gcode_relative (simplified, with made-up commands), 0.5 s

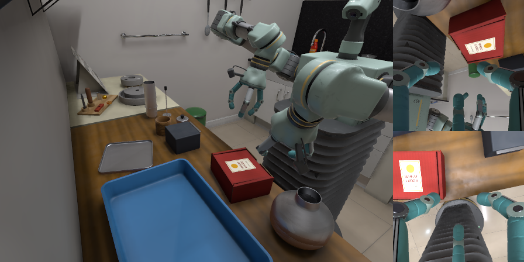R 431 -83 202, 26 -6 -96, -66 -74 -13, 61, tips 0 -39 147, 33 19 147, -33 19 147. L 507 145 210, -32 -47 -82, 95 -15 -29, 62, tips 0 39 146, 33 -20 146, -34 -19 147. Base. Camera 913 429 503, -44 -75 -50, -87 50 2

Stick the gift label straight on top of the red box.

M2
